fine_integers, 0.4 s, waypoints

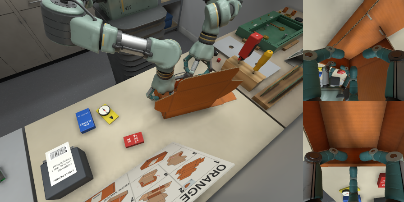R 537 -131 61, 0 0 -100, 68 -74 0, 29, tips 0 -23 132, 20 12 132, -19 11 132. L 543 23 114, 15 -28 -95, 56 81 -15, 43, tips 0 30 133, 25 -15 132, -25 -14 133. Base. Camera 807 -365 578, -46 30 -84, 54 84 1
53682,-13134,6076,29225,11405,-27,2903,0,-2287,13243,1955,1161,13225,-1906,1086,13246,54325,2347,11358,8336,27656,-3386,4260,0,2964,13278,2526,-1466,13246,-2527,-1433,13278,0,0,0

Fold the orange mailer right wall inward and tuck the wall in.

53642,-13300,1084,29226,11406,-15,929,0,-1270,12833,717,407,12614,-580,347,12628,49544,3574,11959,12100,27025,-2667,4922,0,3206,13379,2866,-1589,13347,-2867,-1673,13379,-1,2,0
